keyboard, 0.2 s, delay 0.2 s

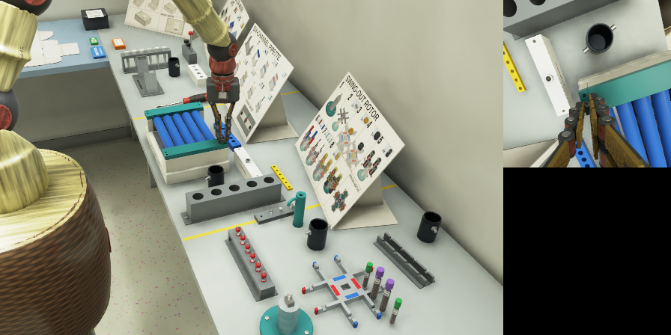R -65 762 1217, 0 100 -1, -100 0 -9, 7. Base. Camera 886, 2 59 81, 100 -3 0

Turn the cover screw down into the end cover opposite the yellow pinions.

> d2 s3 e25 x2
